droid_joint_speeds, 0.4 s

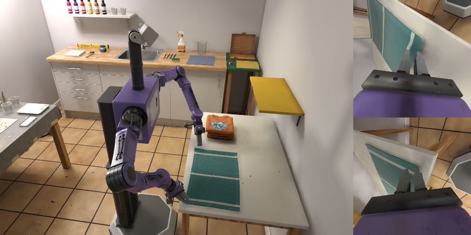R joints 75 83 42 134 -25 48 169, 333 -272 39, 57 15 -81, -78 -21 -59, 15. L joints 87 67 42 108 -18 -21 -13, 392 202 43, 16 -70 -69, -15 68 -72, 16. Torso joints 832. Base. Camera 395 -1140 1094, -10 84 -53, 99 12 0

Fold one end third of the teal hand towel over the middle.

[0.03, 0.13, -0.01, 0.09, 0.06, -0.01, -0.13, 0.84, 0.16, 0.06, -0.11, 0.06, -0.06, -0.04, 0.09, 0.83, 0.000, 0.000, 0.000, 0.000]
